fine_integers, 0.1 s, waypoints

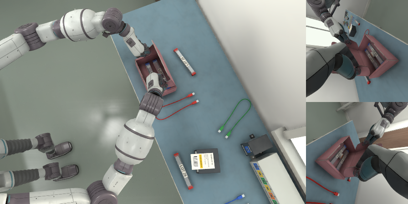R 901 61 970, 63 4 -78, -5 100 0, 0, tips 23 48 152, 25 66 153, 9 56 78. L 886 262 971, 63 5 -78, -7 100 1, 0, tips 23 -47 152, 25 -65 154, 9 -56 78. Base. Camera 701 -287 2123, 9 23 -97, 94 -35 1
90077,6113,97034,-619,24579,278,0,2320,4769,15155,2504,6582,15350,893,5552,7828,88570,26246,97130,-786,24587,356,0,2348,-4705,15167,2525,-6532,15369,899,-5610,7822,0,0,0

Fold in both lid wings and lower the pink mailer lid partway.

87108,5857,93399,-586,22236,297,0,2391,5994,14749,2683,5412,14885,892,5555,7819,85589,26102,93725,-549,22239,357,13,2333,-5934,14721,2733,-5342,14894,900,-5547,7876,7,-6,1
